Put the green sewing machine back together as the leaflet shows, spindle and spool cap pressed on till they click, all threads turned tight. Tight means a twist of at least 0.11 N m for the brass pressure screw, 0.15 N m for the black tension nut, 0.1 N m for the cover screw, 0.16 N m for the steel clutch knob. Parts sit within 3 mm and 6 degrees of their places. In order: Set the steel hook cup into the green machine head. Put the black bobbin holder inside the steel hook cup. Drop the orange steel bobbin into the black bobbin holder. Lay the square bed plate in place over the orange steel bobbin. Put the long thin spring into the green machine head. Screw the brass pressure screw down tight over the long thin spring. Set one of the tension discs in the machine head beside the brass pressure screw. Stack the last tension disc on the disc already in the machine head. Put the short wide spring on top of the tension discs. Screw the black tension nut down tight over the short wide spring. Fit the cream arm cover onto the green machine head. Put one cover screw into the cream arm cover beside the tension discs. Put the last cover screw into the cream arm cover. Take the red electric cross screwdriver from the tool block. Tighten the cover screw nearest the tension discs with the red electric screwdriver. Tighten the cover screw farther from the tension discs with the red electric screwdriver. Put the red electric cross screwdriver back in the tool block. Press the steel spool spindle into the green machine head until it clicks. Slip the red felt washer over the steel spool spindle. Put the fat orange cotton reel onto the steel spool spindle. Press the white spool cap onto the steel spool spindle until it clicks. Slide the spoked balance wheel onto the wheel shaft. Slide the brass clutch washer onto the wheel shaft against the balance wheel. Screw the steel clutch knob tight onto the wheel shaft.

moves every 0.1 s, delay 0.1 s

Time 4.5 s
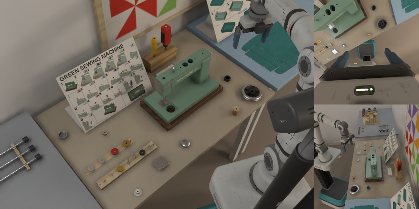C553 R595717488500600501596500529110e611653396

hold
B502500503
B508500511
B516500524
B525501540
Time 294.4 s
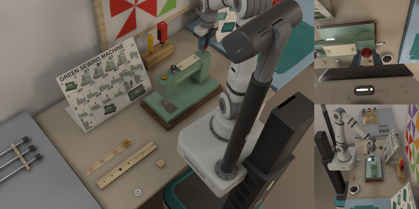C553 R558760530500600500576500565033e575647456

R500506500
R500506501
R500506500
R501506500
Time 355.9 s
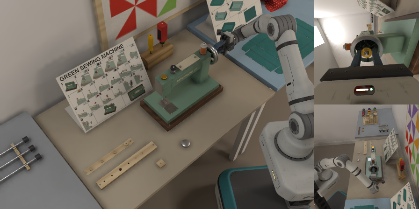C553 R571778540424500435500600500036e631717511

hold
hold
hold
hold
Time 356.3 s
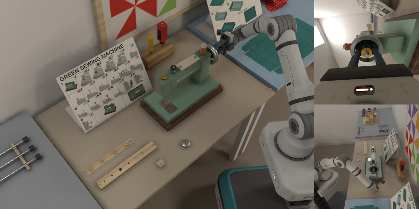C553 R571778540424500435500600500043e631717511

R508500507500500500512
R515499513
R517498513501500499500
R513496506503500497500
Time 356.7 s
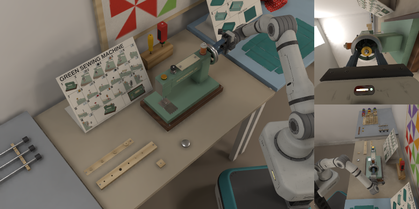C553 R574778543424500435500600500054e633718513

R514489496506500494500
R518481486509500490500
R519473472512500487500
R515471459513500484500
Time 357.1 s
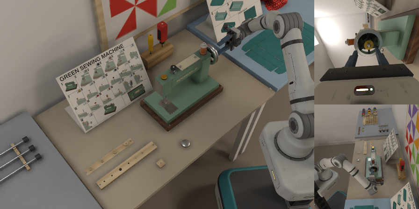C553 R580774542425511435508599507055e637710509

R507477450514500484500
R499486446514499484500
R488499445513499485500
R479509446512499485500
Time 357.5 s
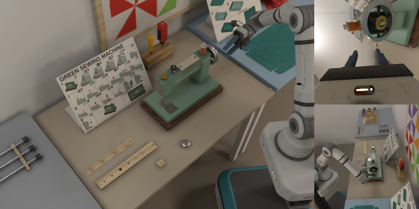C553 R583765524430538440529592525055e639686487

R472519448512499485500
R468526451513500485500
R465532454513500485500
R464535456512500485500
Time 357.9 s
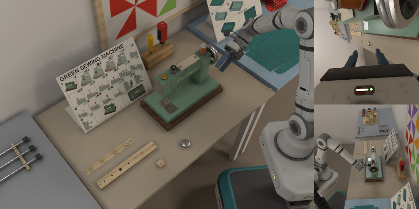C553 R573772503440562449547579540055e635676467

R463537458512500486500
R463537459512500486500
R463536459513500485500
R464536458513500485500
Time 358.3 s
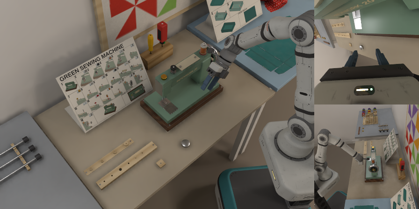C553 R558787485455580461561560552055e626674458

R465535455514500485500
R466533453514500484500
R466531451515500483500
R467529452515500483500
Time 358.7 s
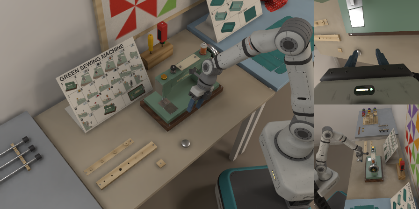C553 R544801467474594478571534561055e612677449

R473525460514500485500
R480520470511500488500
R487513482507501492500
R492508490504501495500
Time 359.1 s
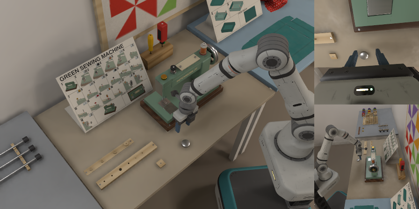C553 R532811450495600496575506566055e595684439

R497503496502500498500
hold
hold
R500500501
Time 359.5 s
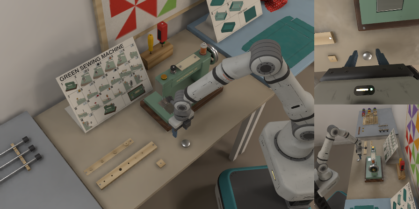C553 R530814447500600500576500565055e592686436

hold
hold
hold
R503503496
R507508491
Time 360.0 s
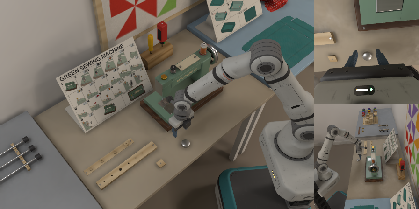C553 R530814448500600500576500565055e592686437

R512515485
R514519483
R513522484
R510522488
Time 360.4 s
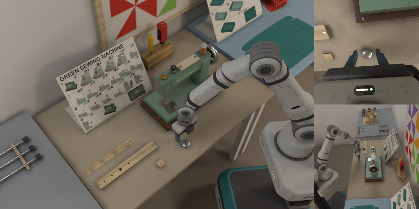C553 R534819443500600500576500565055e590687434

R506517493
R502510498
R501504500
hold
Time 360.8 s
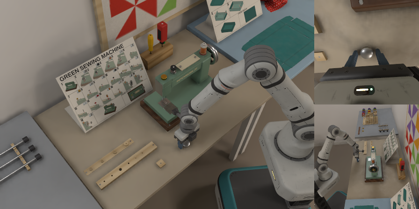C553 R537826439500600500576500565055e587690433

R500500500
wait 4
R500500500500500500460
R500500500500500500460
R500500500500500500460
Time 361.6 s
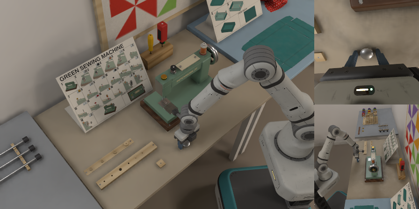C553 R537826439500600500576500565055e587690433

hold
R500499500500500500460
R500499500500500500461
hold
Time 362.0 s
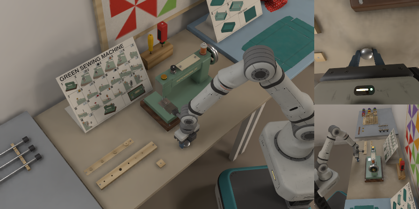C553 R536826439500600500576500565038e587690433

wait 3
R501494500
R501488500
R502485502498500502500
R504484506496500504500
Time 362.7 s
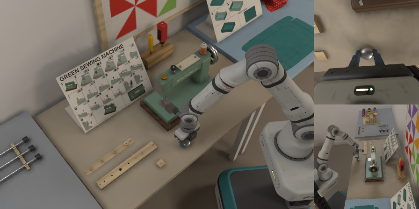C553 R537823439500600500576500565038e588689433

R512480519492500509500
R521476530488500513500
R528476538487500515500
R529479540487500515500
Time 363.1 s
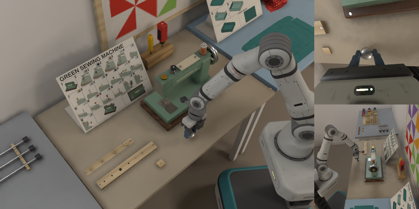C553 R543815448486598487574519564038e598682439

R530481542487500515500
R532481546486500516500
R534481549486500517500
R535481550487500516500
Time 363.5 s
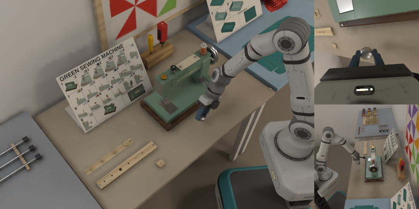C553 R555807466465589469567546557038e613677452

R535482550487500515500
R534482550487500515500
R533482551487500515500
R533482551487499515500
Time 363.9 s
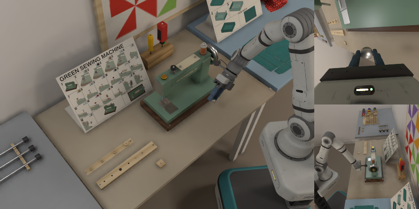C553 R570800487447572455555570547038e625679468

R532481552487499514500
R529481553487500514500
R526481554488500514500
R522481555488500515500
